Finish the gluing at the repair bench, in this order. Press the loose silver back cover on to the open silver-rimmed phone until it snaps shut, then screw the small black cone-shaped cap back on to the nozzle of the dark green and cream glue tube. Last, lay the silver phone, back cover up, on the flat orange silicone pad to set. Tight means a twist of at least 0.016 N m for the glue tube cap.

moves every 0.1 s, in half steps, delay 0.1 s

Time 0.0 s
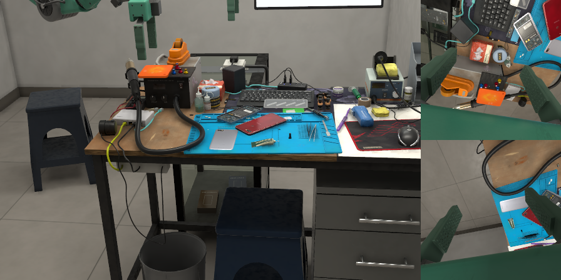C524 R452601623500600500516500599104e383573677 L514600719500600500484500401104e437558770

hold
B500498500
B501492499
B503483498
B504473497
B505465496
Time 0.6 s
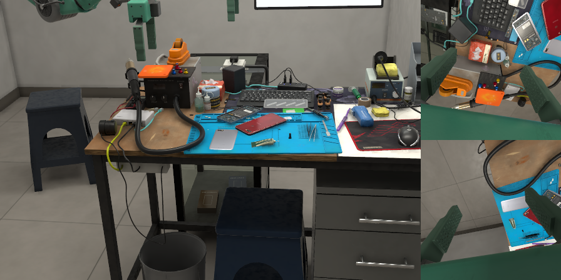C524 R452601621500600500516500599104e383573673 L514600716500600500484500401104e437558767

B506457494
B507450494
B508444493
B509439493
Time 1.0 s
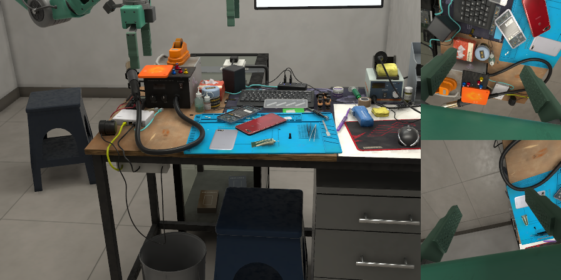C524 R450601602500600500518500598104e381573656 L513600697500600500483500402104e437558749

B510434492
B510431491
B510428491
B510427491
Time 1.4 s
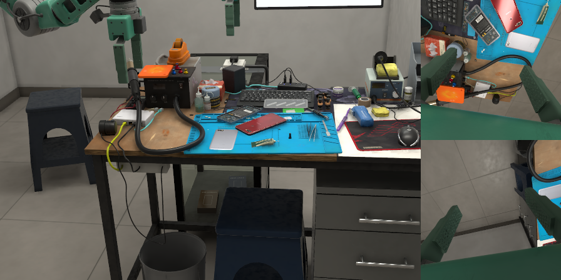C524 R446601573500600500520500598104e379573629 L512600667500600500480500402104e437558721

B510427491
B510428491
B510430491
B510434492
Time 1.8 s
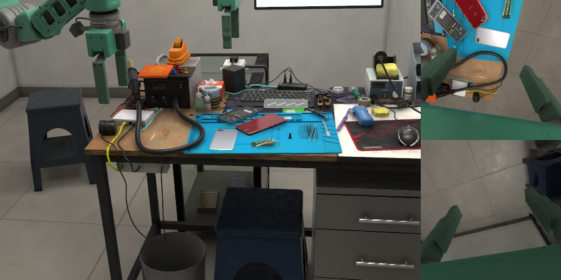C524 R440601537500600500523500597104e374573591 L509600628500600500477500403104e435558681

B509438493
B508443493
B507449494
B506456494
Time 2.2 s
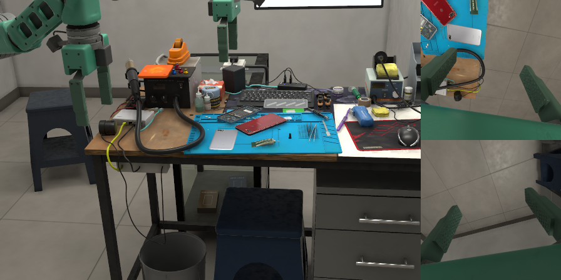C524 R435601510500600500525500597104e370573567 L506600600500600500475500403104e434558655

B505463495
B504472496
B503480498
B502489499
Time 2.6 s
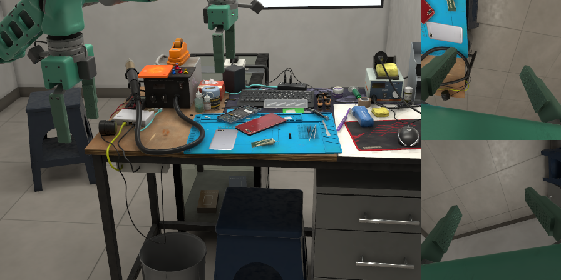C524 R432601496500600500526500597104e369573556 L504600585500600500474500403104e433558644

hold
hold
hold
hold
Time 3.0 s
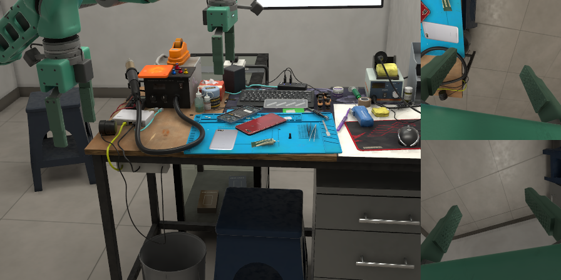C524 R432601493500600500526500597104e368573553 L503600582500600500474500403104e432558641

hold
L499510527500520500476
L500520557500542500500
L498532589500562500500
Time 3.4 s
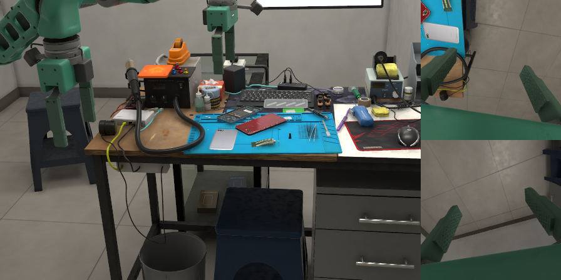C524 R432601493500600500526500597104e368573553 L503600583500600500470500405104e432559642

L498534602500572500500
L497540611501580502500
L498540613503582501500
L498540613502582499500
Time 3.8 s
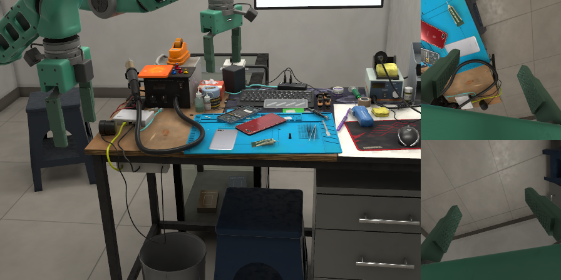C524 R432601493500600500526500597104e368573553 L503607602500600499430500429090e426569652

L497538611500582500500
L497538611501582502500
L498536606500580500500
L498532593502568499500
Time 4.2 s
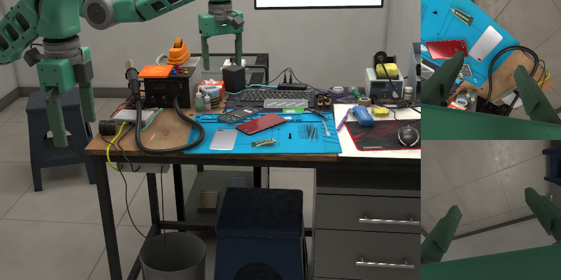C524 R432601493500600500526500597104e368573553 L503615627500600499401500485080e419581664

L498526573502554499500
L499514542502532499500
hold
L500502500
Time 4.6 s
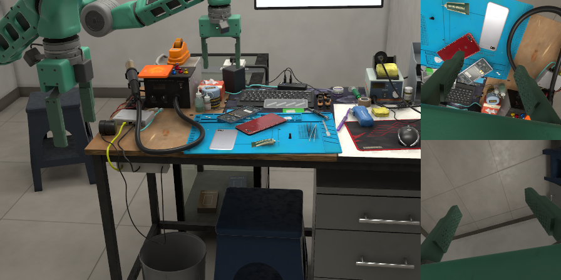C524 R432601493500600500526500597104e368573553 L502619640500600500401500516080e416584667

Re500498500 L500502500501500502500e505510498
L500500500
hold
hold
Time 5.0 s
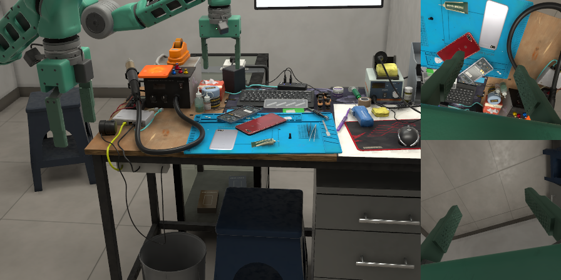C524 R432601493500600500526500597104e368573553 L502620640500600500401500517080e416586667

R500504500 L500504500
R500512500 L500512500
R500524500e500526500 L500524500e500526500
R500538500e502540499 L500538500e500544500
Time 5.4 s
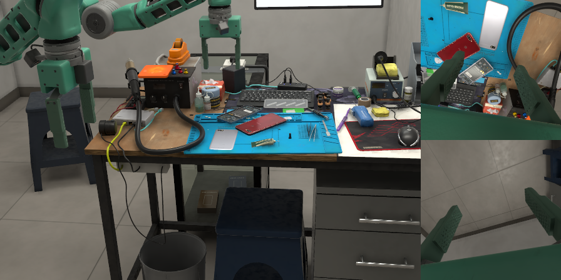C524 R432602493500600500526500597104e368574553 L502620640500600500401500517080e416586667

R500552500e500552500 L500552500e500554500
R500558500e500556500 L500558500e498554501
R500560500e500560500 L500562500e498556501
R500556500e500556500 L500558500e498554501
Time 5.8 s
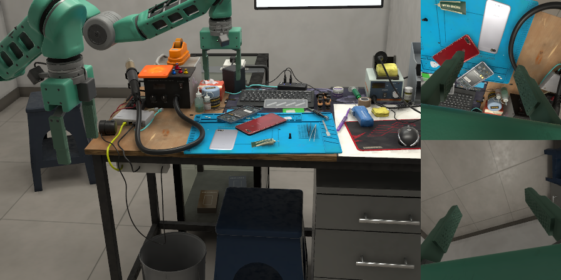C524 R432613493500600500526500597104e368586553 L502632640500600500401500517080e416598667

R500550500e500550500 L502548499e500550500
R500546500e500548500 L500546500e500548500
R500544500e500546500 L500544500e500546500
R500544500e500544500 L500544500e500546500
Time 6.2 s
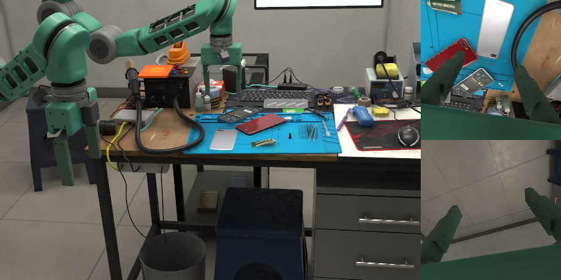C524 R432623493500600500526500597104e368596553 L502642640500600500401500517080e416608667

R500548500e500546500 L500548500e500546500
R500548500e500548500 L500548500e498546501
R500546500e500546500 L500546500e498546501
R500544500e500544500 L500544500e500546500
